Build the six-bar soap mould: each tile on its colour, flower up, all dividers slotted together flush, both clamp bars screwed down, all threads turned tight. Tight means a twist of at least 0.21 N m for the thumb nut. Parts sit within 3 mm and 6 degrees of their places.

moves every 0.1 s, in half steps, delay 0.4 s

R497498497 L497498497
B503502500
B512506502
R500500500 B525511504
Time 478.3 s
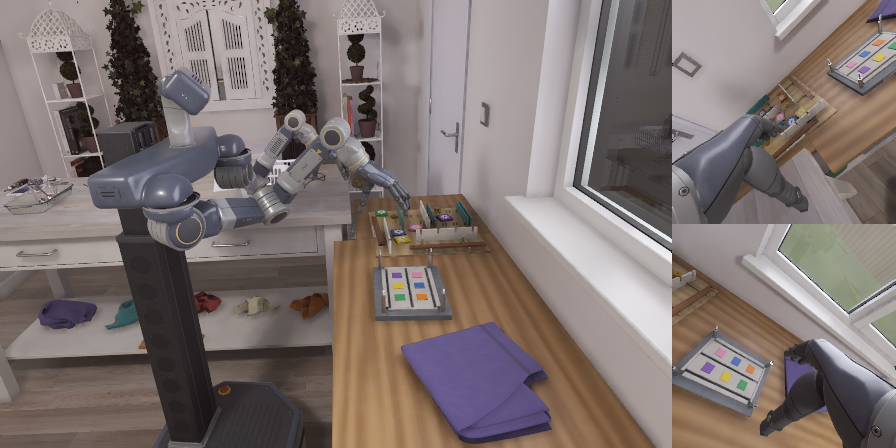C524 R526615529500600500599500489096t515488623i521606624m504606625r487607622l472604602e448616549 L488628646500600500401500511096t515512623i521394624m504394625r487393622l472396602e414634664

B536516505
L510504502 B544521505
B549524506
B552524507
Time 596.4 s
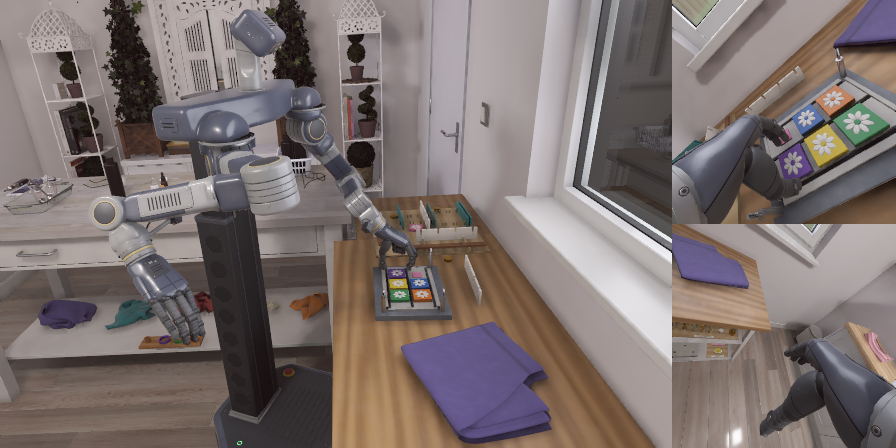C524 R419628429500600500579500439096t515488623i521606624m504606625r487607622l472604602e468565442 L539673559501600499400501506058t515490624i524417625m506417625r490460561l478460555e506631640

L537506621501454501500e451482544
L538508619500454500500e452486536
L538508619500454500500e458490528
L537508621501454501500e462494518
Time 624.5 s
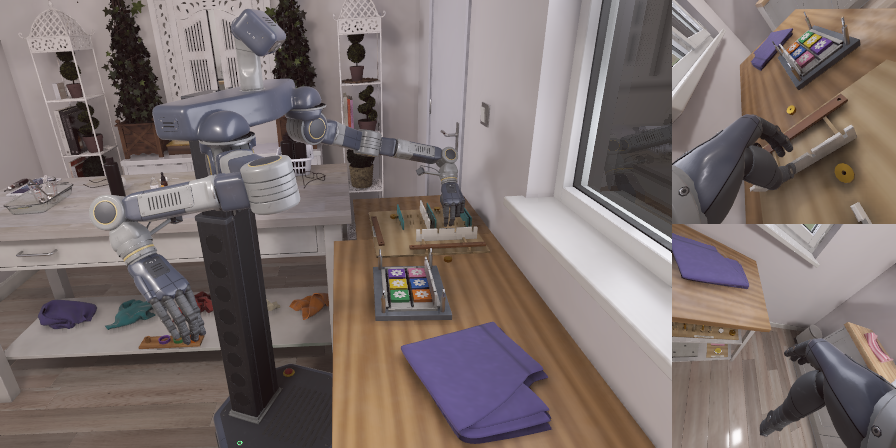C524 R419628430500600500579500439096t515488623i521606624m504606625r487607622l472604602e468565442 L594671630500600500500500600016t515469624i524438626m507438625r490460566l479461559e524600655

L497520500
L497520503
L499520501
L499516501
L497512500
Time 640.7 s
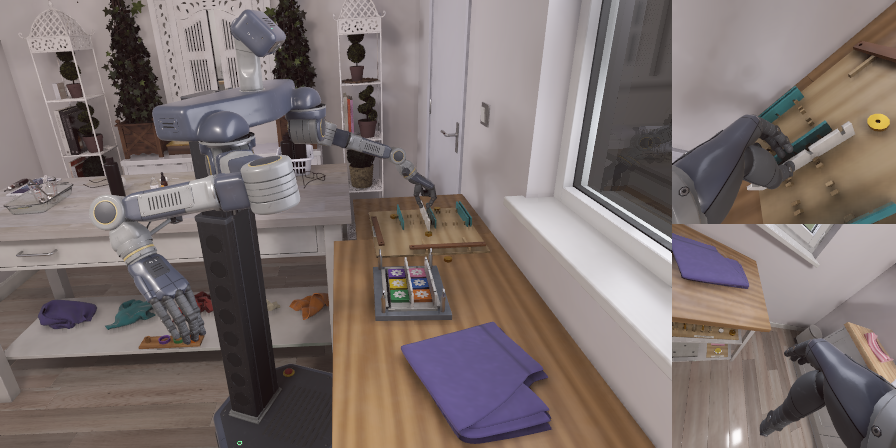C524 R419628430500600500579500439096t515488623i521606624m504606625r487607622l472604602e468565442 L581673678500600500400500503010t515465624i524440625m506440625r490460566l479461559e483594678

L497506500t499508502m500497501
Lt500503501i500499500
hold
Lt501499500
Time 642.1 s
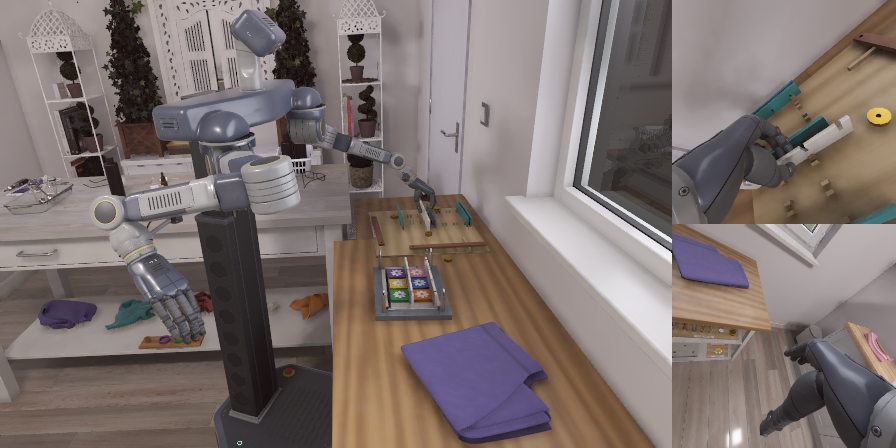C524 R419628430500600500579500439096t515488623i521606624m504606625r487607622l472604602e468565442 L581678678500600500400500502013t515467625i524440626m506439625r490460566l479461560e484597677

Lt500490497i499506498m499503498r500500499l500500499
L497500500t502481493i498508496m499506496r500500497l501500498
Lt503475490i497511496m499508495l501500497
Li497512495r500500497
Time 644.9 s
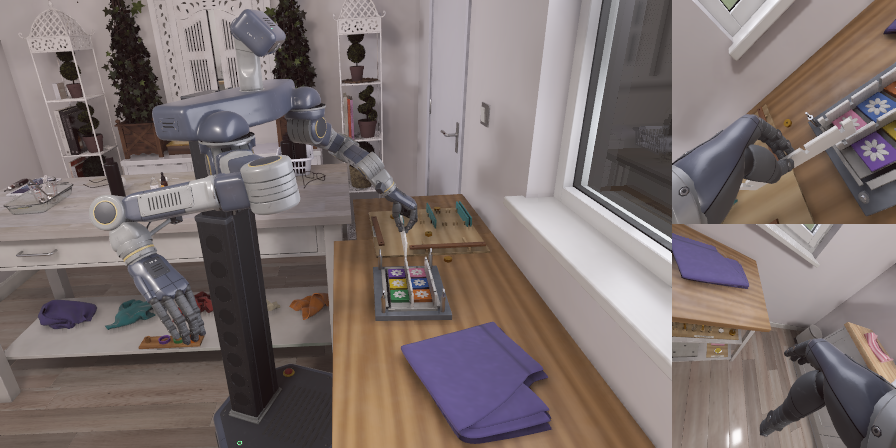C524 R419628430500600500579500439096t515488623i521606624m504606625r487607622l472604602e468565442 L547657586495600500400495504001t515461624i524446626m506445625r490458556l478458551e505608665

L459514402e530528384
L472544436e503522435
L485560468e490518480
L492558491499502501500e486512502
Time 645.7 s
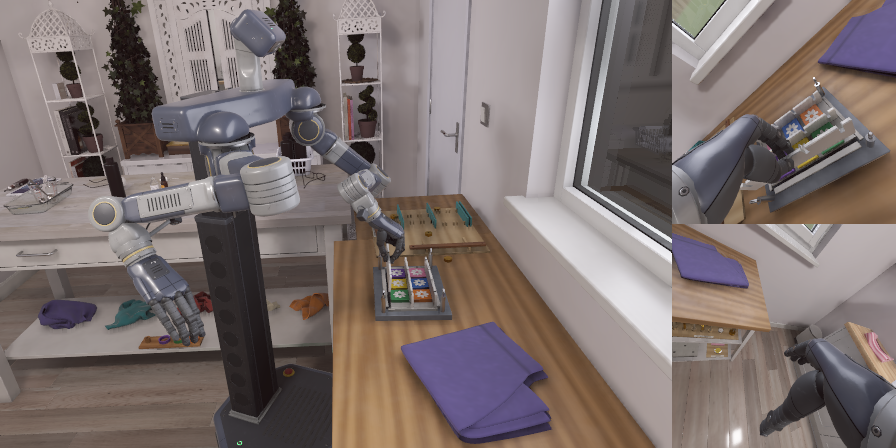C524 R419628429500600500579500439096t515488623i521606624m504606625r487607622l472604602e468565442 L531662545493600501400493504001t515461624i524446626m506445625r490458556l478458551e526625620

L500498503
hold
hold
hold
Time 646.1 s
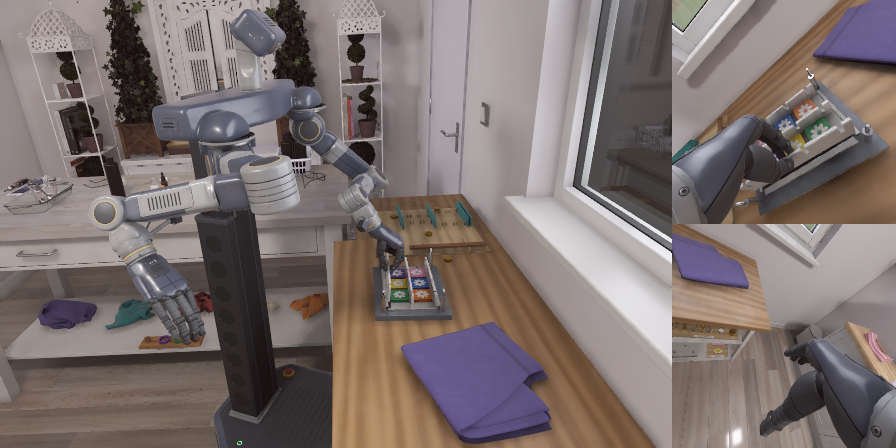C524 R419628430500600500579500439096t515488623i521606624m504606625r487607622l472604602e468565442 L531668544492600501400492505001t515461624i524446626m506445625r490458556l478458551e524626622

hold
L500500503
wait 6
L498500504499500496500
L497504503498500489500
L494508503495500483500
L493508504495502480500
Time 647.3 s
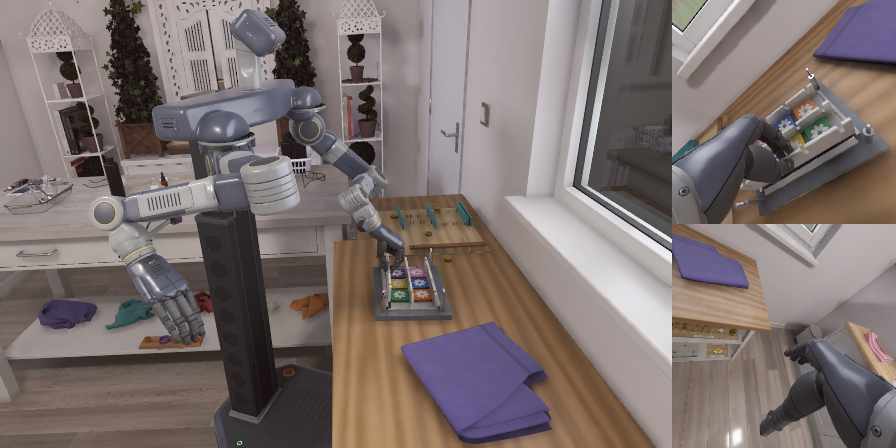C524 R419628430500600500579500439096t515488623i521606624m504606625r487607622l472604602e468565442 L531668545492600501400492505001t515461624i524446626m506445625r490458556l478458551e524626622

L496508504497502481500
L497506503498500486500
L497504503499500493500
L498504504500500497500
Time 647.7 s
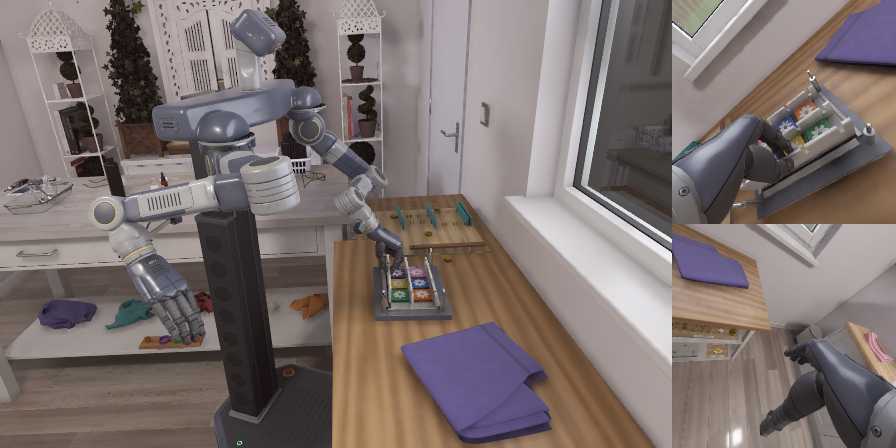C524 R419628430500600500579500439096t515488623i521606624m504606625r487607622l472604602e468565442 L531669545500600499400500505001t515461624i524446626m506445625r490458556l478458551e524627622

L500504503
L500504503500500500500
hold
hold
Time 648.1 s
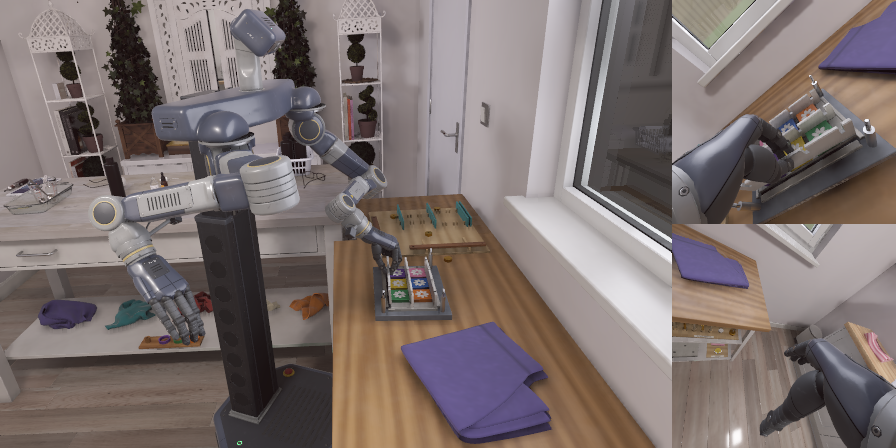C524 R419628430500600500579500439096t515488623i521606624m504606625r487607622l472604602e468565442 L530670545511599497401511506000t515461624i524446626m506445625r490458556l478458551e523627622

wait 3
L500506503501498504500
L500508503501496507500
L499510501501496510500
L499512501501498510500
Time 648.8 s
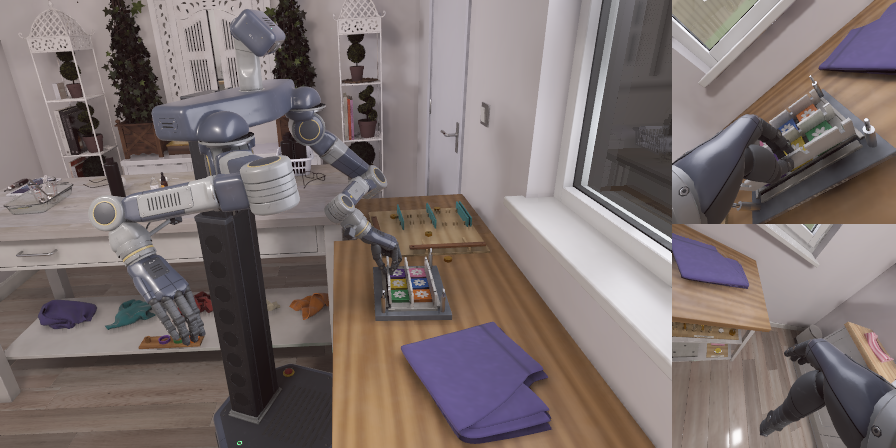C524 R419628430500600500579500439096t515488623i521606624m504606625r487607622l472604602e468565442 L530670545511599497401511506000t515461624i524446626m506445625r490458556l478458551e523627622

L499514501501498507500
L500514503
L498518504e503498500
L498520504
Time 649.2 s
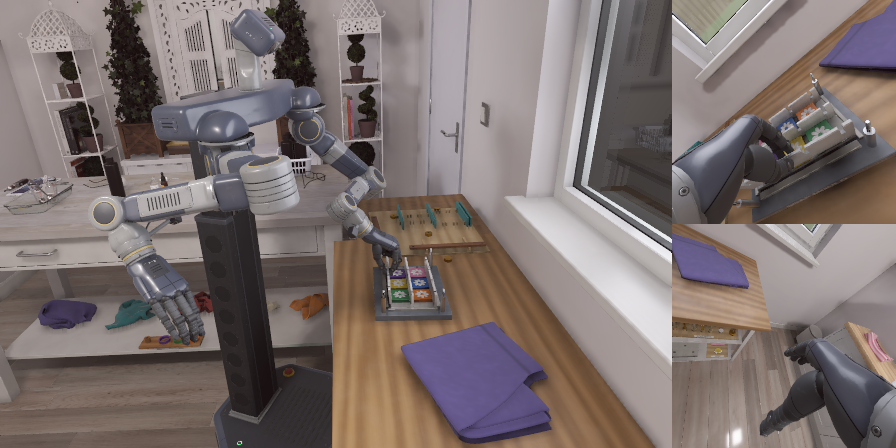C524 R419628430500600500579500439096t515488623i521606624m504606625r487607622l472604602e468565442 L530670545507600497400507504000t515461624i524446626m506445625r490458556l478458551e523627622

L499522501
L500526503
L500526503
L500524503
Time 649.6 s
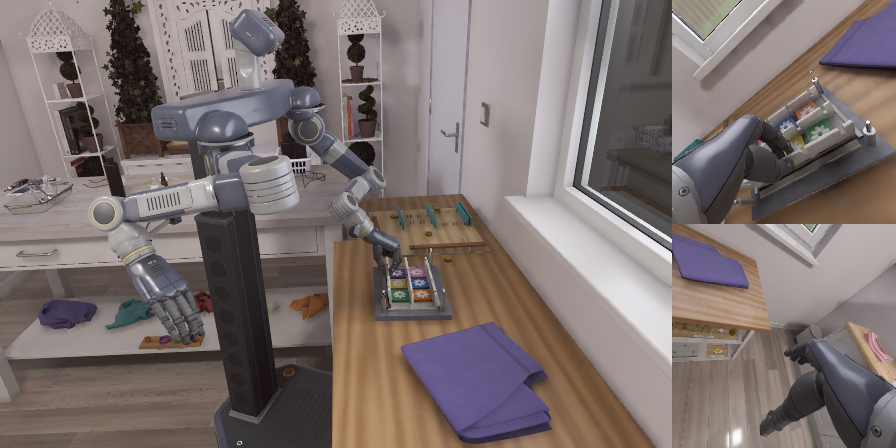C524 R419628430500600500579500439096t515488623i521606624m504606625r487607622l472604602e468565442 L530671545505600497400505503000t515462625i524447625m506446624r490458556l478458551e523627622

L498524504
hold
hold
hold
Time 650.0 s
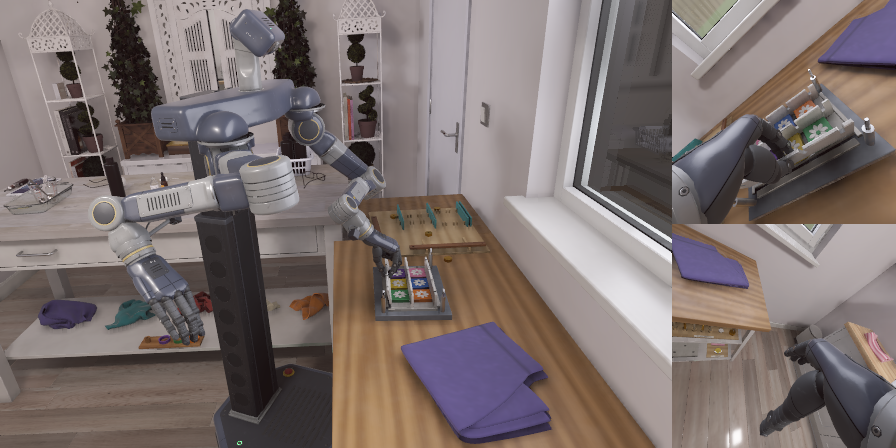C524 R419628430500600500579500439096t515488623i521606624m504606625r487607622l472604602e468565442 L530673544505600497400505503000t514462625i523448625m506447623r490458556l478458551e523628622

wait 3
L501514504
L501510504
L501506504
L501502504
L501498504
L500498503
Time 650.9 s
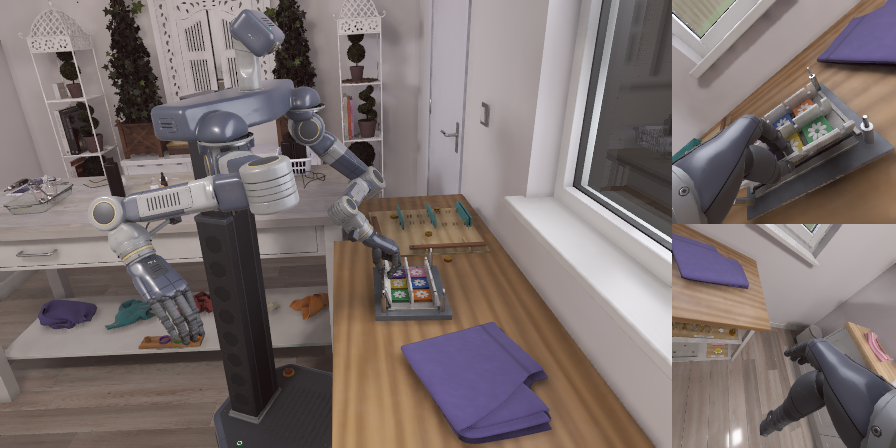C524 R419628430500600500579500439096t515488623i521606624m504606625r487607622l472604602e468565442 L530673545505600497400505503000t514464625i523449625m506448623r490458556l478458551e522628622

L498496504
hold
hold
hold
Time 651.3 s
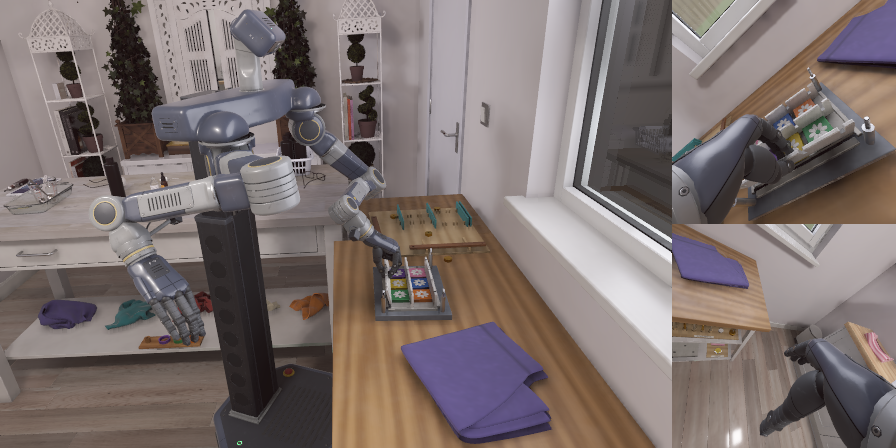C524 R419628429500600500579500439096t515488623i521606624m504606625r487607622l472604602e468565442 L530673545505600497400505503001t514463625i523448625m506447624r490458556l478458551e522628622

hold
hold
hold
hold
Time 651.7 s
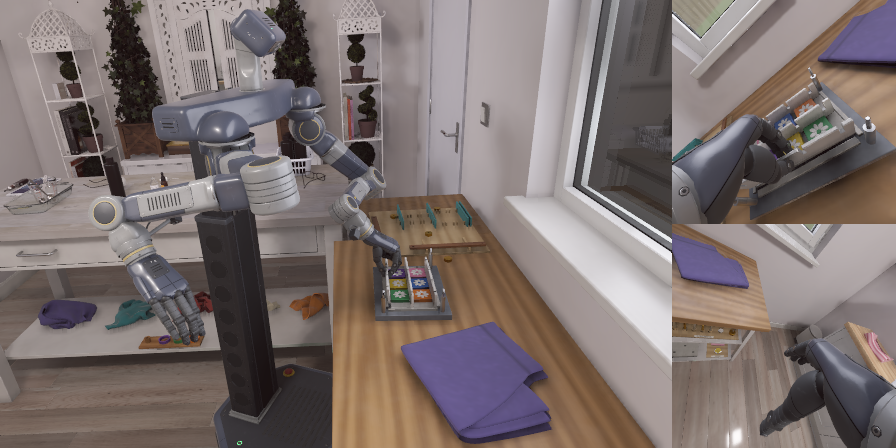C524 R419628429500600500579500439096t515488623i521606624m504606625r487607622l472604602e468565442 L530672545504600498400504503001t515463625i523448625m506447624r490458556l478458551e522628622

L497498503497502500500
L496500504494502500500
L495500507494500500500
L494500505494500500500
L496502504
L498504504t503477491m499509495r500499499
L500504503
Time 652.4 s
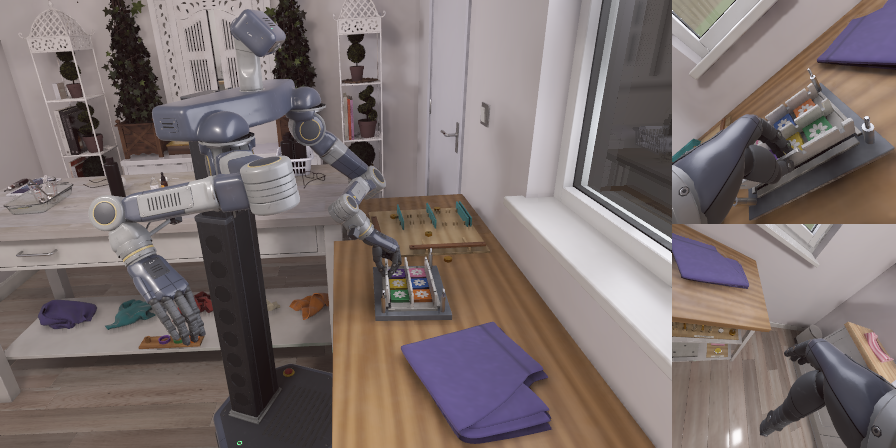C524 R419628429500600500579500439096t515488623i521606624m504606625r487607622l472604602e468565442 L530672545504600496400504504001t515463625i523448625m506447624r490458556l478458551e522627624

L500504503
L499506501
hold
L499502501
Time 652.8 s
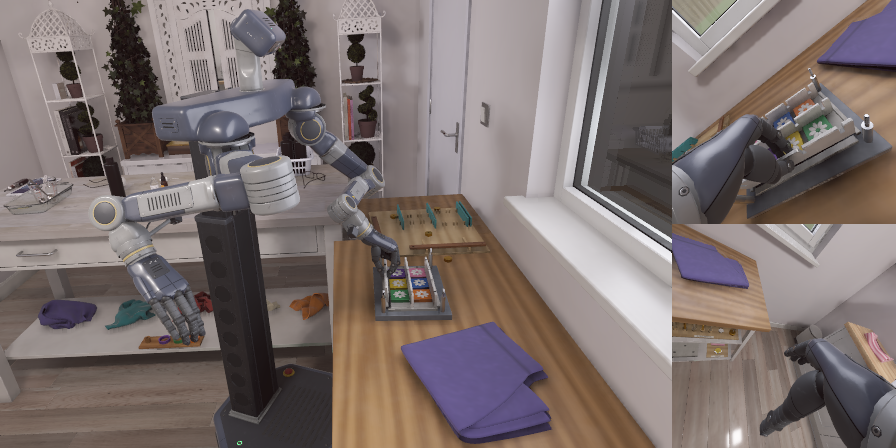C524 R419628430500600500579500439096t515488623i521606624m504606625r487607622l472604602e468565442 L529673545504600493400505504001t514463625i523448625m505447624r490458556l478458551e522627625

hold
hold
hold
hold
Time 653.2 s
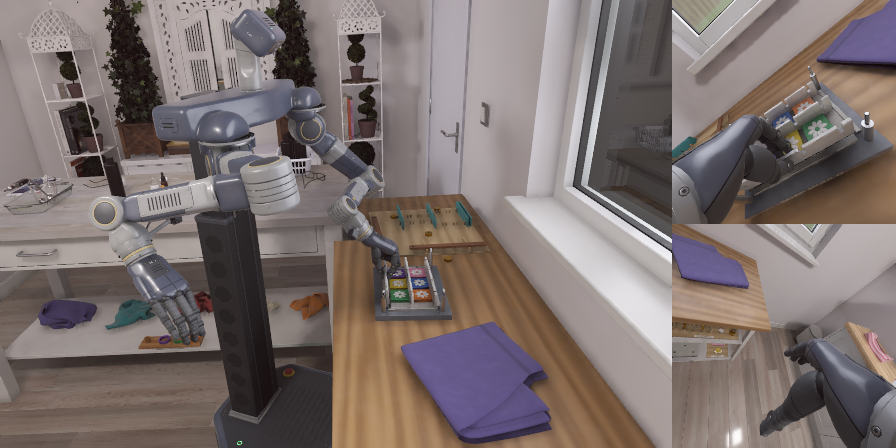C524 R419628430500600500579500439096t515488623i521606624m504606625r487607622l472604602e468565442 L529674545504600493400505504001t514463625i523448625m505447624r490457556l478458551e522628625

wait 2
L500498503t501488496i499505498m500505497
L500496503t499500500i500501500m500501500
Lt500502500i500499500m500499500
L499496501t500502500i500497500m500497500
L499494501t500503500i500496500m500496500
L497490503t501505499i500492500m500493500r500501502l500501501
L498482504t501504499m501495501r500502506l501503503
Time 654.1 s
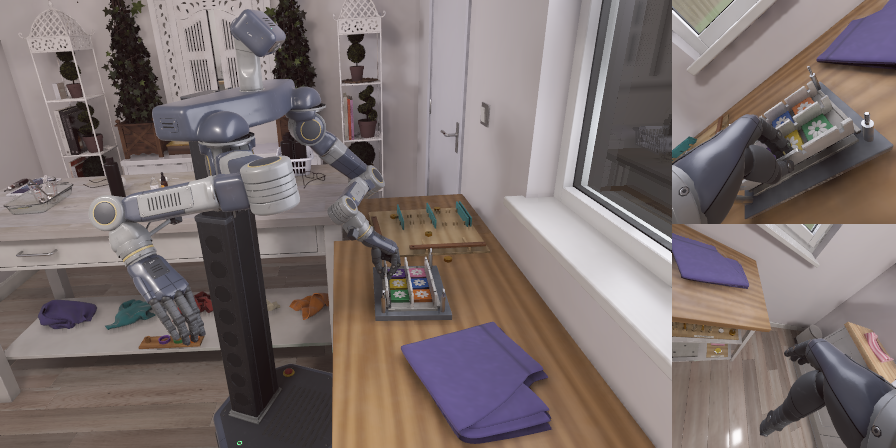C524 R419628430500600500579500439096t515488623i521606624m504606625r487607622l472604602e468565442 L529674545504600493400505504003t514465625i524447625m505446624r490457556l478458551e522627626

L500474503t501502499m501496501r500501504l500501504
L499470501i500498500r500501503l500501503e510492496
L499472501t500499500r500501505l501501506e510492496
L500480503e506498500
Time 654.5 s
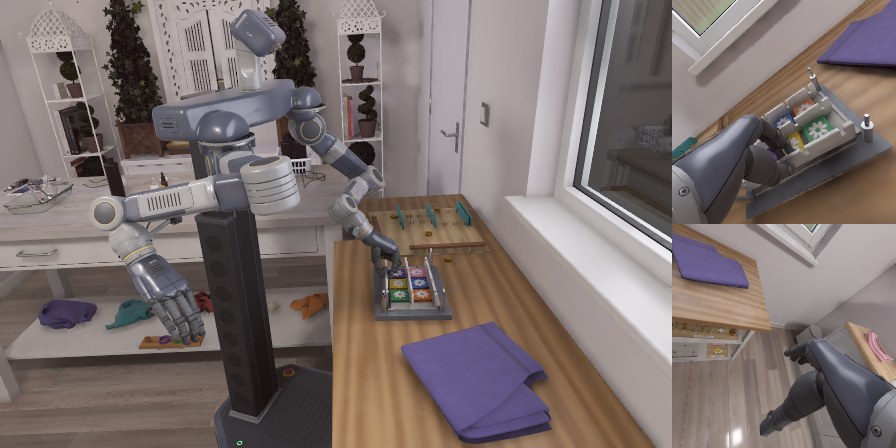C524 R419628430500600500579500439096t515488623i521606624m504606625r487607622l472604602e468565442 L529673545504600493400505504010t514468625i524443625m505442624r490458556l478458551e522627625

L500490503r500500504
Lr500500502
L499498501
hold
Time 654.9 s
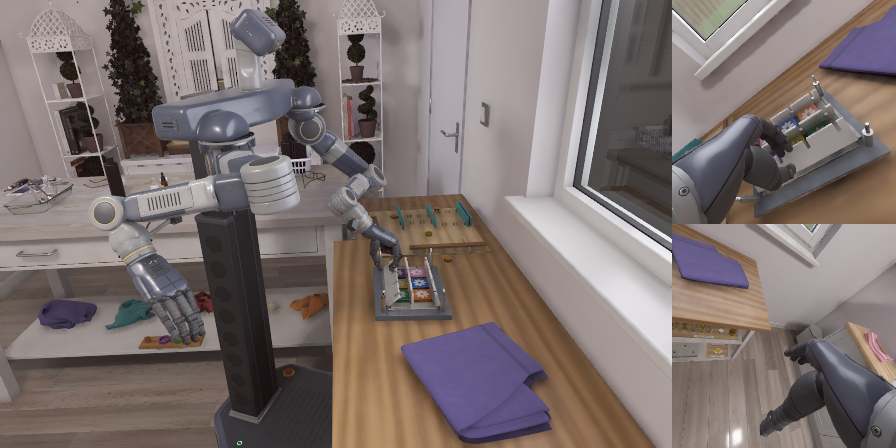C524 R419628430500600500579500439096t515488623i521606624m504606625r487607622l472604602e468565442 L529667545504600493400505504016t515470624i524438625m506438625r490460561l478460556e523626625

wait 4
Lt500501501i500497501
Lt500510502i499487503m500507494
Lt500525502i497472502m499518476
Lt500535500i493465499m500518461
Lt501533497i494470496m500509463
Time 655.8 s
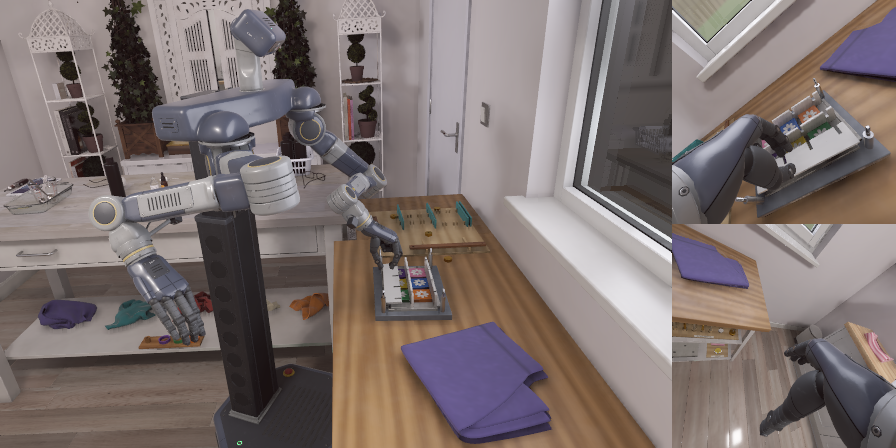C524 R419628430500600500579500439096t515488623i521606624m504606625r487607622l472604602e468565442 L529666545504600493400505504016t515469624i524438625m506438625r490460566l479461559e523626624

Li495483496m501500475
Lt500510497m501499488
Lm501500494
hold
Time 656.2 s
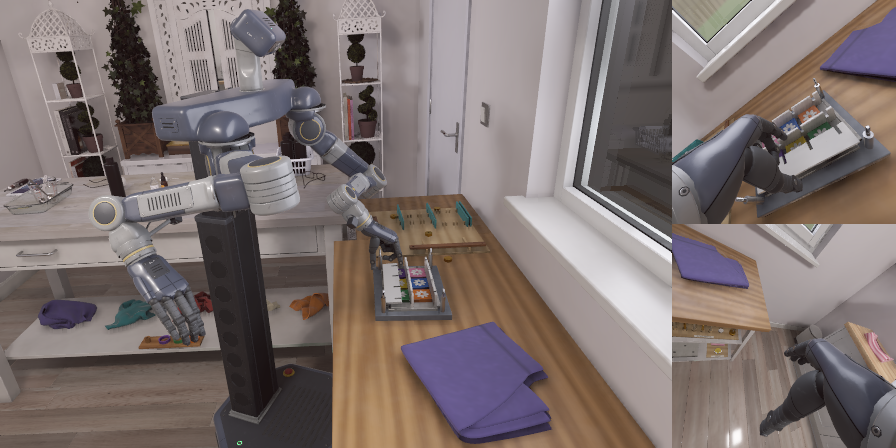C524 R419628430500600500579500439096t515488623i521606624m504606625r487607622l472604602e468565442 L529666545504600493400505504059t515503626i518401626m506457587r490460566l479461559e523626624

Lt500488501i499508501
L501500501500502497500t500483502i499511502
L504500502502502496500t500484501i499513501
L504500502502500496500t500488500i500513500
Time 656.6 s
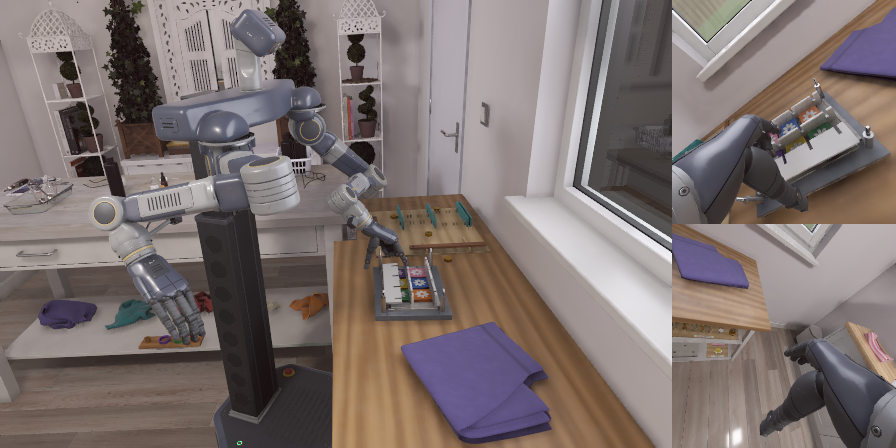C524 R419628430500600500579500439096t515488623i521606624m504606625r487607622l472604602e468565442 L529666545504600493400505504072t515512623i516394624m507456575r490460566l479461559e523626624

L504500502502500496500t500488500i500511500
L503502500502500496500t500486500i500511500
L503502500502500496500t500494500i500512500
L503500500503500497500t500497500i500505500
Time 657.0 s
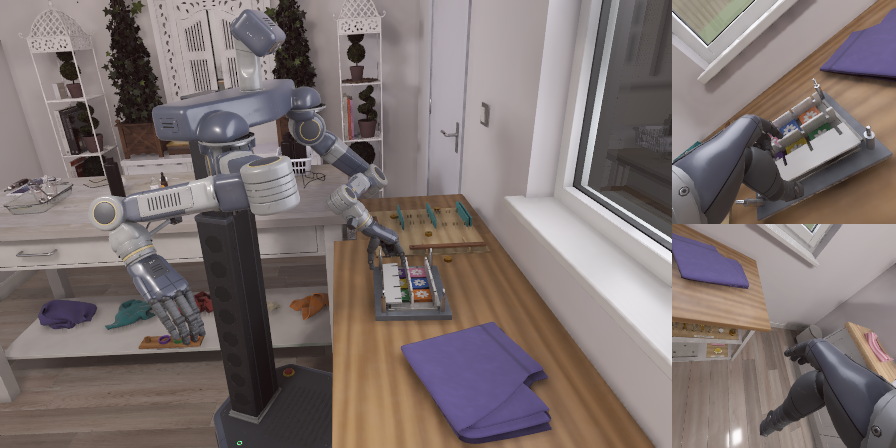C524 R419628430500600500579500439096t515488623i521606624m504606625r487607622l472604602e468565442 L530666545506600494400506504049t515496625i515407626m507456575r490460566l479461559e524626624

L504500502503500497500t500498500i500505500
L504500502502500496500t500498500i500503500
L504500502502500496500t500501500i500501500
L504500502502500496500t500496499i500506499m500500498r500500499l500500499
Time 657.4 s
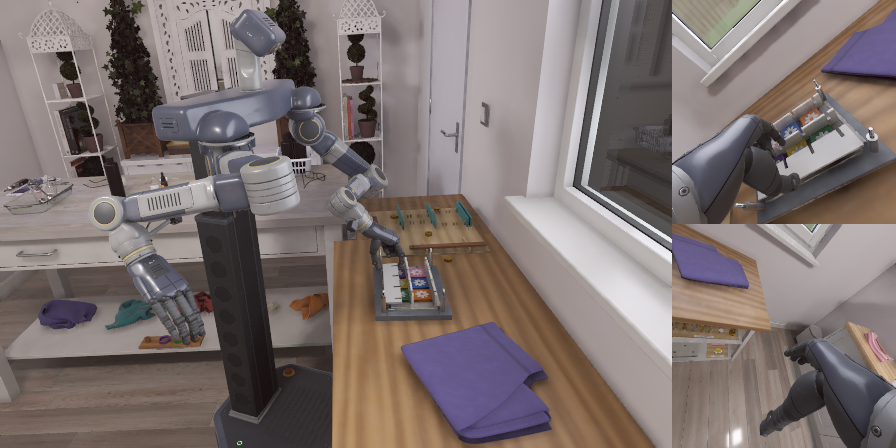C524 R419628430500600500579500439096t515488623i521606624m504606625r487607622l472604602e468565442 L531666545509599496401509505029t515484625i515423625m507456575r490460566l479461559e524626622

L504500502502500496500t500498500i500501500m499500500r500500501l500500501
L503502500502502496500t500496500i500504500m500500499r500499500l500499500
L503504500t500500501i500498500m500500501r500500501l500500501
L501506501t500501500
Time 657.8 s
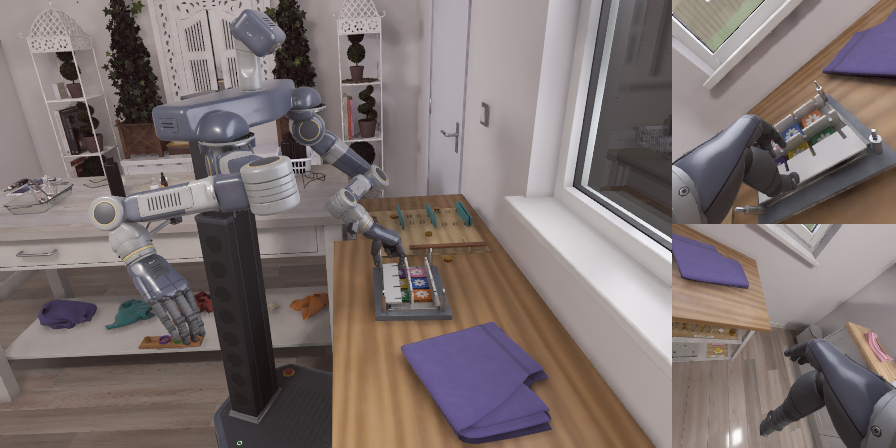C524 R419628430500600500579500439096t515488623i521606624m504606625r487607622l472604602e468565442 L532666545512599497401512505027t515483625i515425625m507456575r490460566l479461559e525626622

L500508503t500501500i500498500
L498512504
L497514503
L499516501
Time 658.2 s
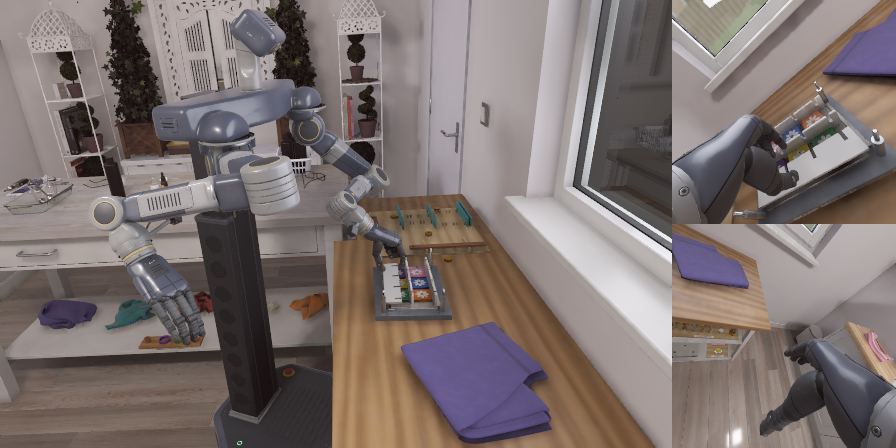C524 R419628429500600500579500439096t515488623i521606624m504606625r487607622l472604602e468565442 L533667544514599498401514506023t515480625i515427625m507457574r490460566l479461560e525626621

L499516501
L500514503
L500510503
L500506503
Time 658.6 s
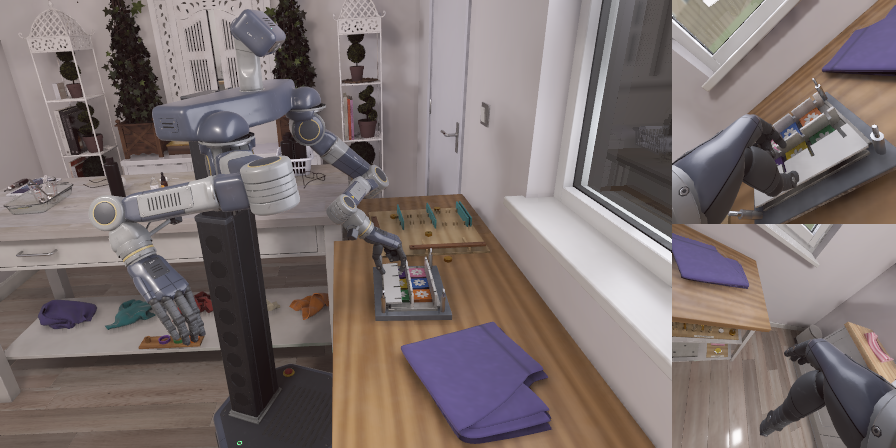C524 R419628430500600500579500439096t515488623i521606624m504606625r487607622l472604602e468565442 L533670545514599498401514506024t515481625i515426625m506456574r490460566l479461560e524626621

L499504501
hold
hold
L500498503
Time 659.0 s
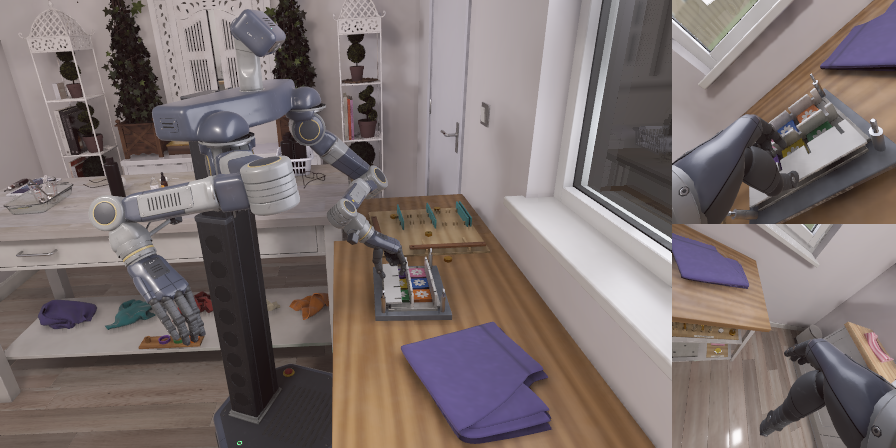C524 R419628430500600500579500439096t515488623i521606624m504606625r487607622l472604602e468565442 L533673545514599498401514506024t515481625i515426625m506456574r490460566l479461560e524627622

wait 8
L499502501
L499506501
L499508501e504498496
L500508503
L500508503
